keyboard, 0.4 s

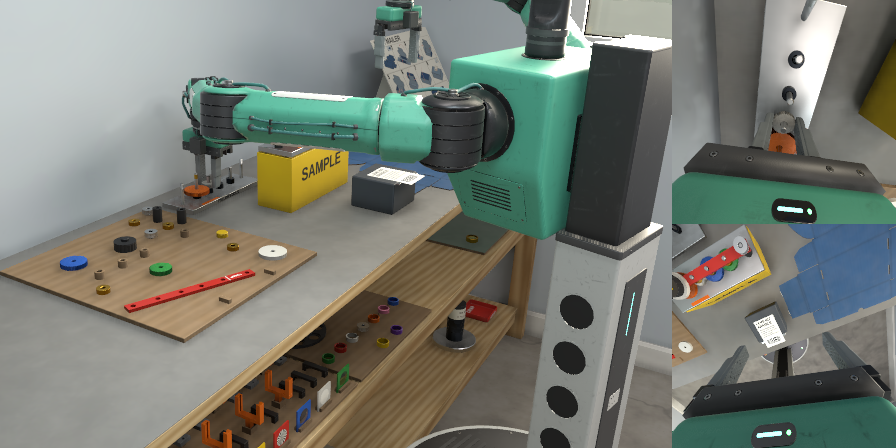R 149 311 1778, 0 100 0, 69 0 72, 110. L -283 593 1704, 0 100 1, 87 0 -49, 31. Base. Camera 1496, 1 38 93, 100 -3 0

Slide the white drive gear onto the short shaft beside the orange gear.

L> f5 x30
